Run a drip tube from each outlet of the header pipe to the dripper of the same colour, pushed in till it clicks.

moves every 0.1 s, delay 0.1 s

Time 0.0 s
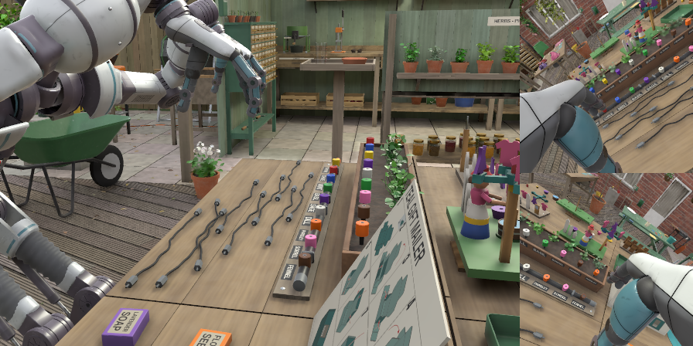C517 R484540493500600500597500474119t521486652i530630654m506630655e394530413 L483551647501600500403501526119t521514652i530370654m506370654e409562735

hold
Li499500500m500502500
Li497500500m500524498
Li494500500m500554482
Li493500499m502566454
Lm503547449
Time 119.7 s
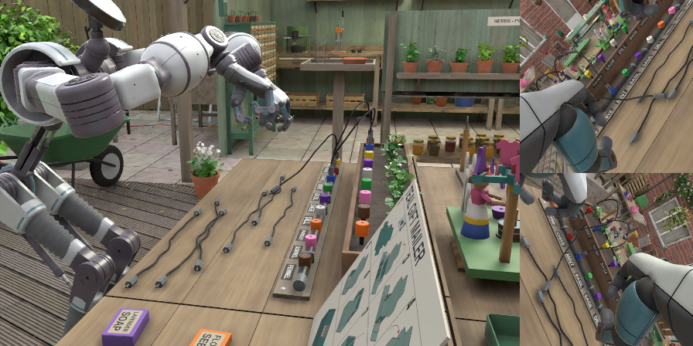C517 R498570596508592462598499519009t524537633i526580635m508554593e411544514 L513587656506599510418499557009t524463633i526420635m509446593e466527780

R471497444515508502500e430504469 L507529449500503499500e523513451
R471497444514508501500e428502474 L506534453500502499500e520516454
R471497444513508501500e427500479 L505535463e515518463
R471498445512507501500e429498484 L503534474500501499500e510519472
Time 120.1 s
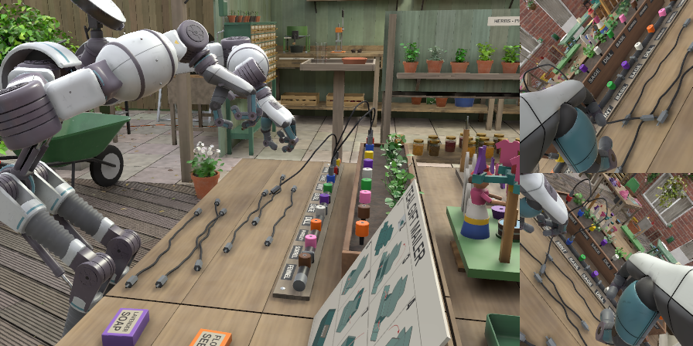C517 R484569570501599485600499505009t524537633i526580635m508554593e374545497 L517602632507599511420499560009t524463633i526420635m509446593e478534755

R474497451510505500500 L503524484e506515482
R478498460507504500500 L502515492e503509491
R485499472504503500500 L501507497
R491499483502502500500
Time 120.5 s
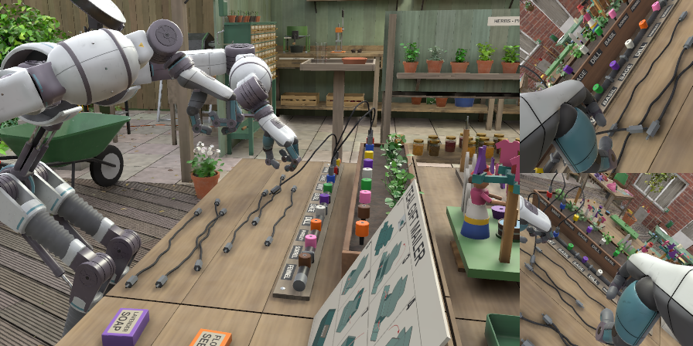C517 R475568552500600498600500498009t524537633i526580635m508554593e355544494 L518610626508599511421500561009t524463633i526420635m509446593e480538750

R496500493
R499501498
hold
hold
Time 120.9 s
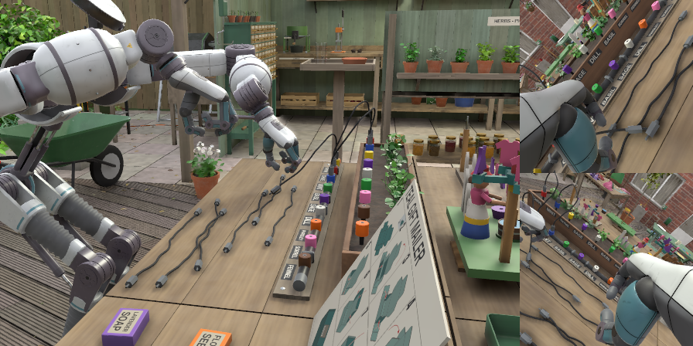C517 R473568548500600500600500497009t524537633i526580635m508554593e349544494 L519611626508599511421500561009t524463633i526420635m509446593e480538750

L498502498498502501500
L497505496497505503500
L497509495496509505500
L497509494494512506500
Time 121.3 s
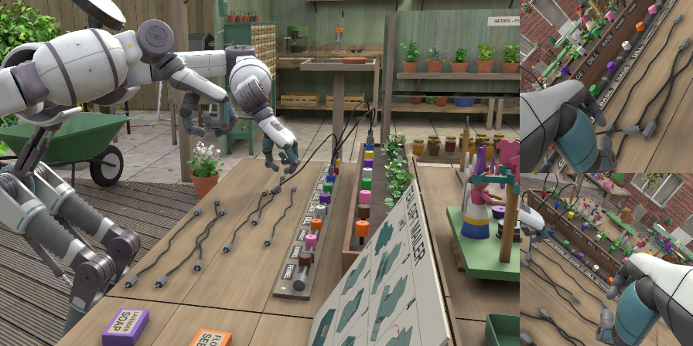C517 R472568548500600499600500497009t524537633i526580635m508554593e349544494 L518612624506600508424500565009t524463633i526420635m509446593e480540751

L496509494493513507500
L496508494493513507500e497509510
L497509495493513508500e498508506
L498510495494513508500
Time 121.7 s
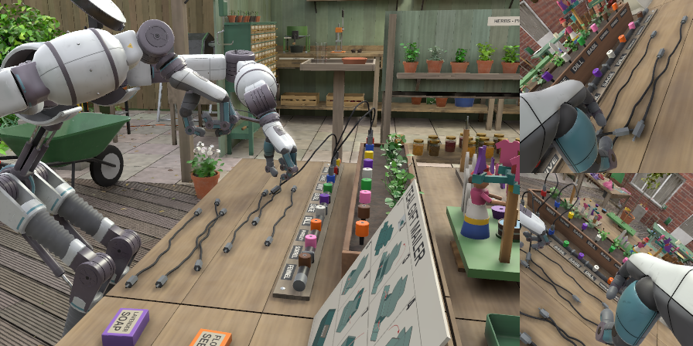C517 R473568548500600499600500497009t524537633i526580635m508554593e349544494 L516616621497600498438500578009t524463633i526420635m509446593e478544755

L499511495495512508500
L498511494495512508500
L497514494496509507500
L498515495497506505500
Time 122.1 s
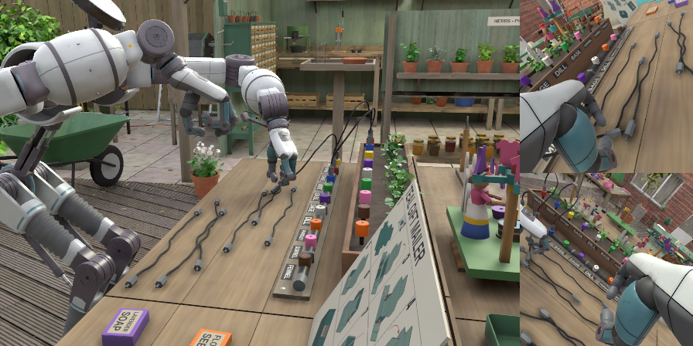C517 R473568548500600499600500497009t524537633i526580635m508554593e349544494 L515620619487599493451500587009t524463633i526420635m509446593e478549754

L499513497
L499510499
L499505500
hold
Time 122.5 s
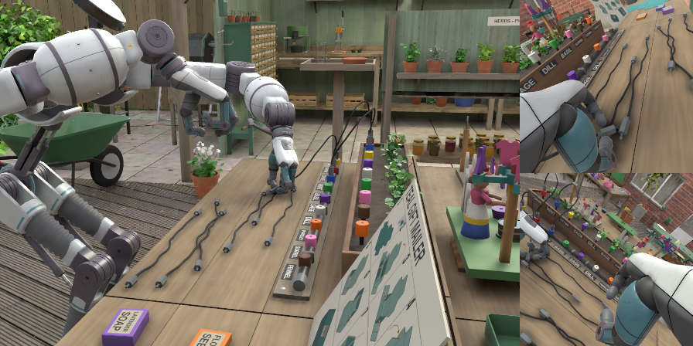C517 R473568548500600499600500497009t524537633i526580635m508554593e349544494 L514626617482598491456500590009t524463633i526420635m509446593e478555753

hold
Lt500498500i500503500
L500500500500501500500t500496500i500505500
hold
Lt500497500i500505500
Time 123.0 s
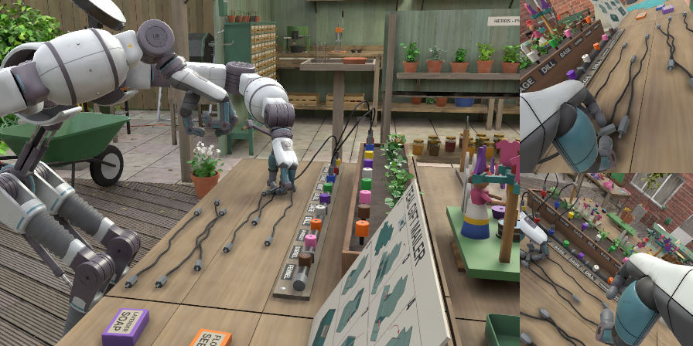C517 R473568548500600499600500497009t524537633i526580635m508554593e349544494 L514626617482598491457500590005t524461633i526424635m509446593e478555753

Lt500502500i500500501
Lt501491495i502510495m500500498
Lt503479489i504520488m500501496
Lt504471484i506527482
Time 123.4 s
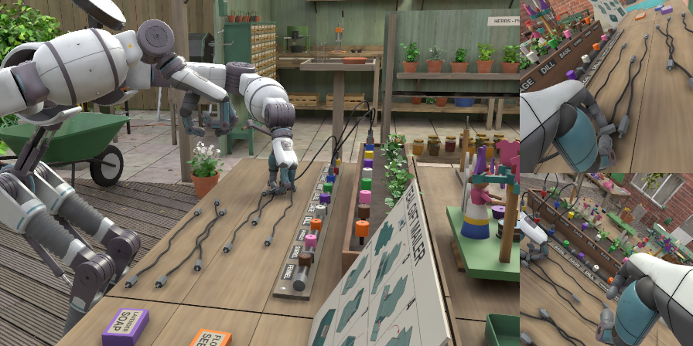C517 R473568548500600499600500497009t524537633i526580635m508554593e349544494 L514626617482598491457500590003t524460633i527426635m509446593e478555753

L500498500m500500496
L500495500m500500496
L500491500t506475487m500500496e500492502
L500487500m500500496
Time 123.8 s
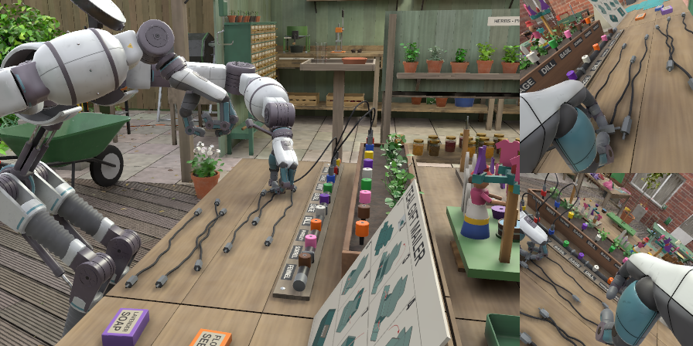C517 R473568548500600499600500497009t524537633i526580635m508554593e349544494 L514625617482598491457500590000t522455630i527428634m509446588e478555753

L500485500m500500496
L500485500
L501487500i506526483m500500496
L501490500
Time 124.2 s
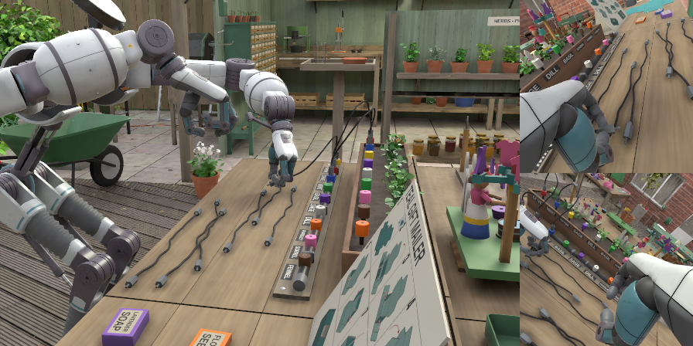C517 R473568548500600499600500497009t524537633i526580635m508554593e349544494 L514619617482598491457500590000t522455631i527428635m509446583e479551754

L500495500
Li506526482m500498498
L500500500
hold
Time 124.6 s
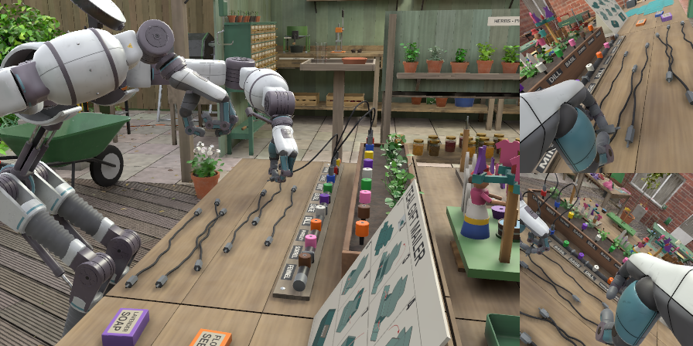C517 R473568548500600499600500497009t524537633i526580635m508554593e349544494 L514617617482598491457500590000t522455631i527428635m509445579e479550754

hold
L502494503
L505486506500500499500
L509474509502499494500e499478506
L510467512505498489500e499467505
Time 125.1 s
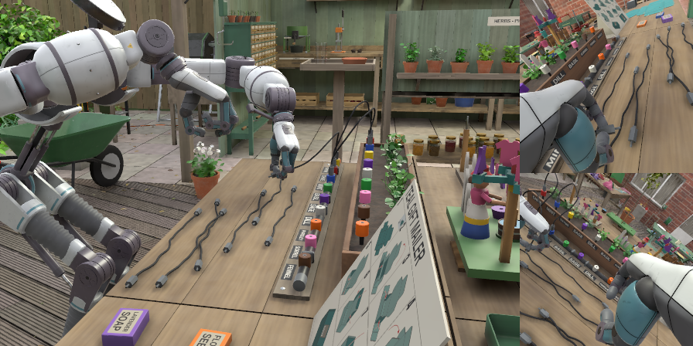C517 R473568548500600499600500497009t524537633i526580635m508554593e349544494 L515613619483598491457501590000t523455631i527428635m509444578e478549755

L509463511507498483500e498461504
L509467510509498480500
L509471508510498478500
L509474507510498477500
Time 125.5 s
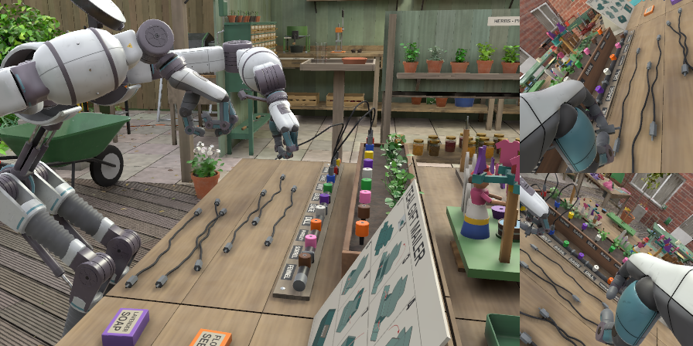C517 R472568548500600499600500497009t524537633i526580635m508554593e349544494 L521597625513599505453502589000t523455631i527428635m509444578e477531757

L509476505510498476500
L509477504509498476500
L510479503509499476500e500480488
L512480501509499476500e501482484
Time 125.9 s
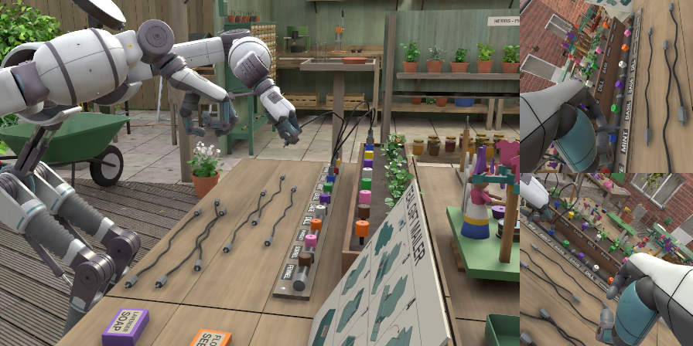C517 R473568548500600499600500497009t524537633i526580635m508554593e349544494 L526587628541590517452505588000t523455631i527428635m509444578e477524755

L515482498509499476500e502484479
L517486495509498476500
L521491492509499476500
L524495489509499476500
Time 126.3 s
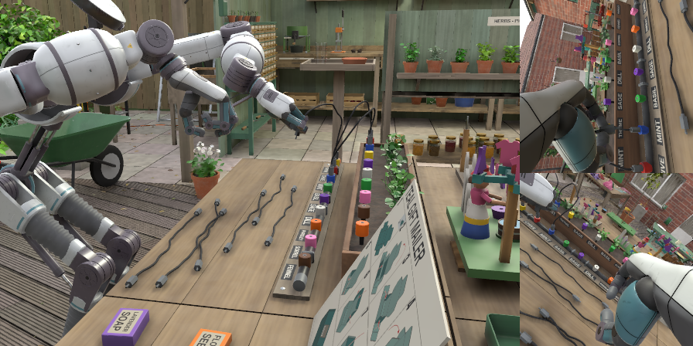C517 R472568548500600499600500497009t524537633i526580635m508554593e349544494 L534579627568568529453510587000t523455631i527428635m509444578e478518748

L528499488508499476500e507506468
L532501488508500476500e506506470
L538501489507500480500e505507474
Re501504500 L545504490506500485500e505511478
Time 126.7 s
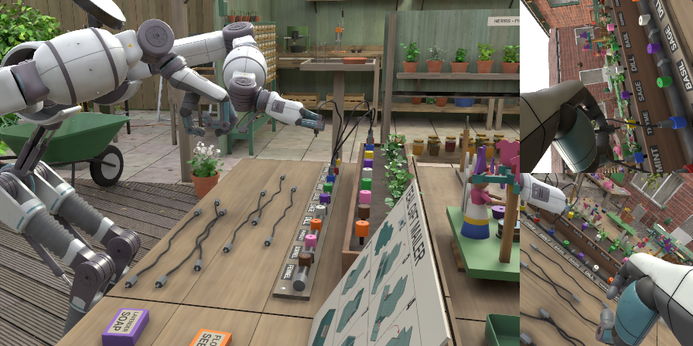C517 R472568548500600499600500497009t524537633i526580635m508554593e349544494 L549577623586535537456514589000t523455631i527428635m509444578e481520733

Re500503500 L551503491503500491500e504511482
L553505492e503512486
L552507494e502510487
L548510495t506474486i506527482e503514485
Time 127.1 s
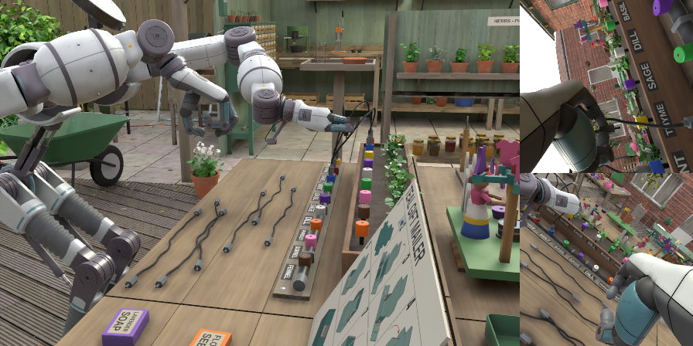C517 R473568548500600499600500497009t524537633i526580635m508554593e350544494 L569577620588527539456515589000t523455631i527428635m509444578e482523727

Re499499500 L539513497500501500500e503515488
L529518498e502515492
L518514499e501510494
L508512500
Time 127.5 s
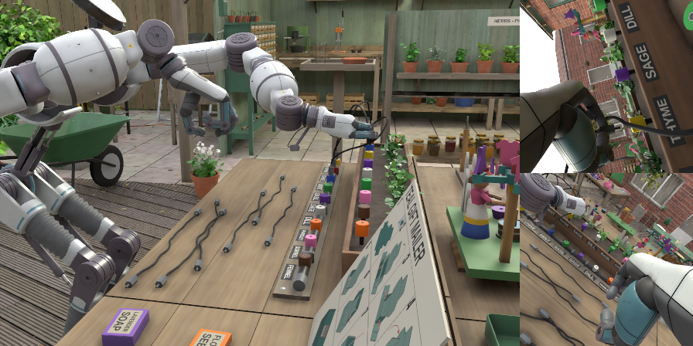C517 R473568548500600499600500497009t524537633i526580635m508554593e349544494 L585583619588526539457515589000t523455631i527428636m509444578e484530720

L502505500
L500503500
hold
L500501500
hold
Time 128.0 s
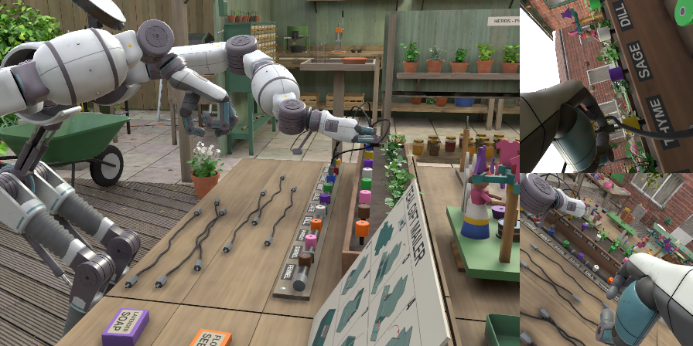C517 R473568548500600499600500497009t524537633i526580635m508554593e349544494 L585585619589527538457515589000t523455631i527428636m509444578e484531720

hold
L500503500
L500506500
L500506500
L499503500
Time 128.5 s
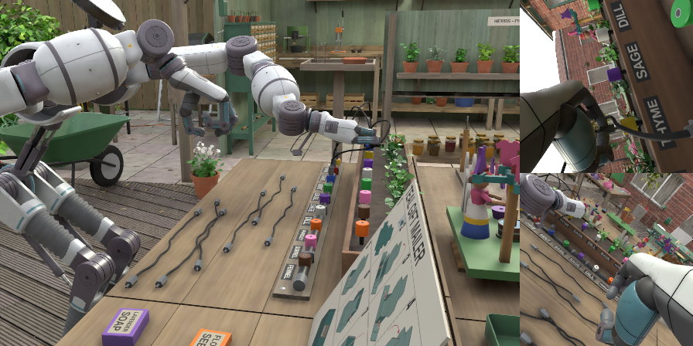C517 R473568548500600499600500497009t524537633i526580635m508554593e349544494 L585586619589527538457515589000t523455631i527428636m509444578e484532720

L497503501t506474485i506528480
L496503501
L495503501
L495503501
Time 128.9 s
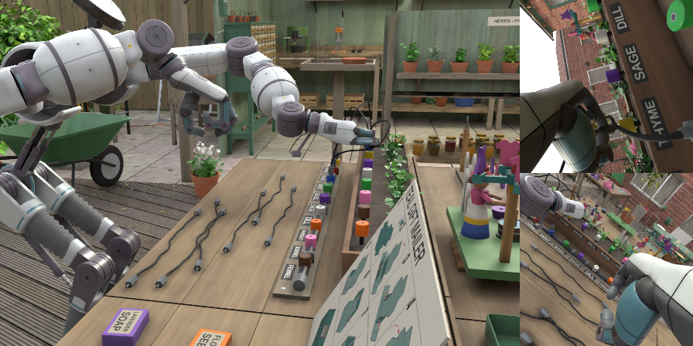C517 R472568548500600499600500497009t524537633i526580635m508554593e349544494 L584586619589526538457515589000t522455631i527428636m509444578e484532721

L497504500
L500504500
L503505500
L504506500
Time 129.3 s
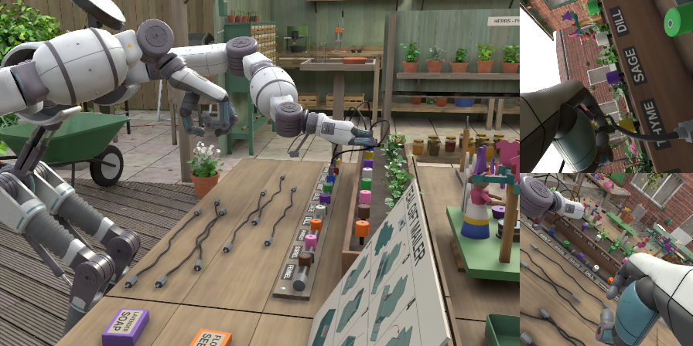C517 R472568548500600499600500497009t524537633i526580635m508554593e349544494 L583586619589526538457516589000t522455631i527428636m509444578e484533721

L504507501
L503508501
L503509501
L502510501
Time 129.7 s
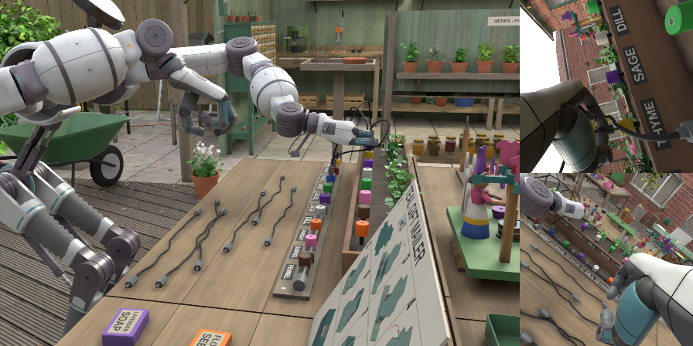C517 R472567548500600499600500497009t524537633i526580635m508554593e349544494 L583587619589527538457516589000t521455631i527428636m509444578e484533721

hold
L503510501
hold
hold
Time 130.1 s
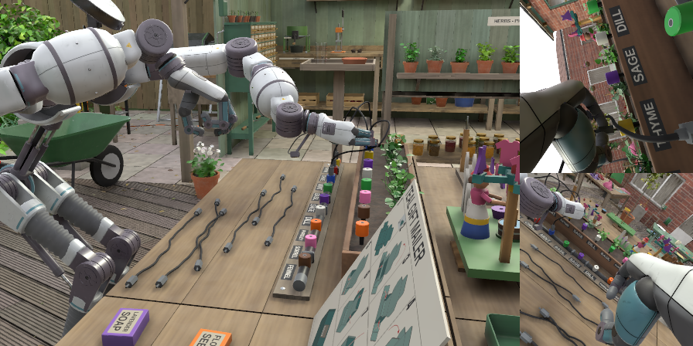C517 R472567548500600499600500497009t524537633i526580635m508554593e349544494 L583587619589527538457516589000t520454631i527428636m509444578e484533721

L501506501
L500503500e500497498
L501501499e500497497
Le500498498
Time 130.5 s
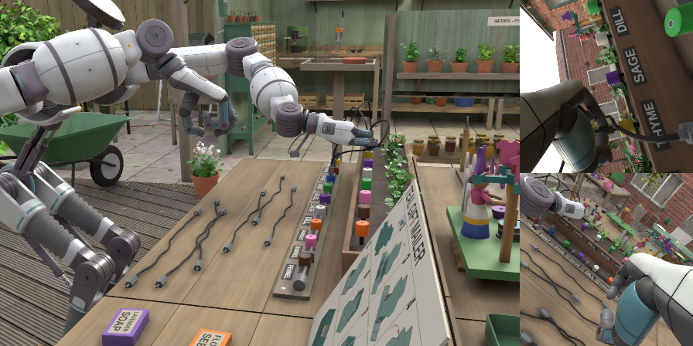C517 R472568548500600499600500497009t524537633i526580635m508554593e349544494 L583587619589527538457515589000t521455631i527428636m509444578e484532721

L500501499
hold
L501502499
L502503499
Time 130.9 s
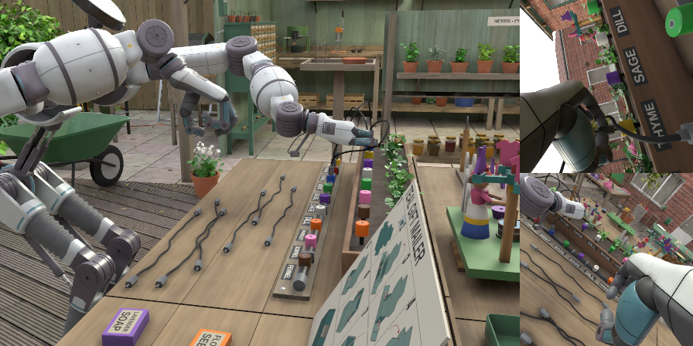C517 R472568548500600499600500497009t524537633i526580635m508554593e349544494 L583586619589527538457515589000t521455631i527428636m509444578e484532720

L504503499
L505504499
L506504500
L506504500
